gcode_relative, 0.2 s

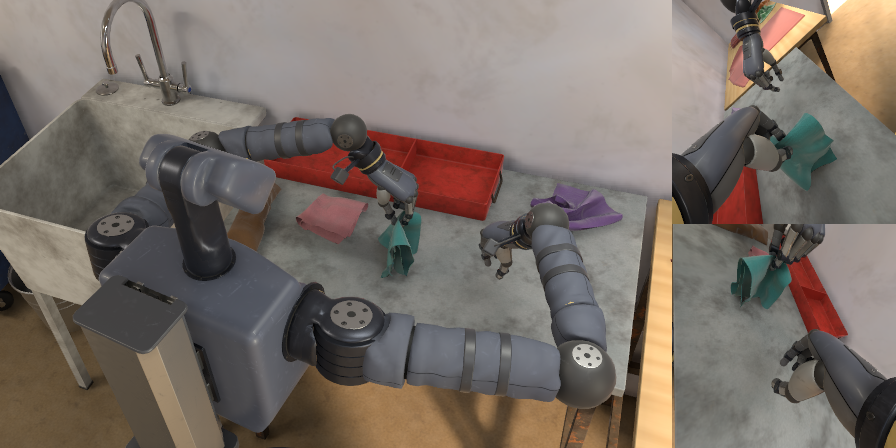R 497 -318 98, -1 -1 -100, 58 81 -1, 12, tips 15 28 124, 15 66 125, 7 44 74, -10 40 66, -21 39 60. L 498 -103 141, 1 0 -100, -12 99 0, 0, tips 15 -42 123, 16 -57 124, 7 -45 63, -10 -43 56, -22 -42 51. Base. Camera -476 -555 1141, 62 39 -68, 48 -88 -6

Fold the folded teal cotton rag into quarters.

T2 G91 G1 X-11.2 Y4.2 Z-1.7 A-0.3 B0.4 C3.1 S0.0
